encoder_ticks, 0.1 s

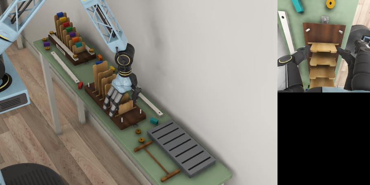R joints 10 38 -14 117 18 28 139, 592 -205 85, -2 0 -100, -100 -7 2, 76, tips 0 -51 176, 30 100 175, 0 48 178, -30 95 176. Torso joints 569. Base. Camera -60 -1420 1284, 40 66 -63, 86 -51 0
2157,2483,1891,3380,2253,2362,3631,76,0,-51,176,30,100,175,0,48,178,-30,95,176,569,0,0,2048

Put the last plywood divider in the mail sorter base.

2157,2483,1891,3380,2253,2361,3632,63,0,-52,176,30,100,175,0,48,179,-30,94,177,569,0,0,2048
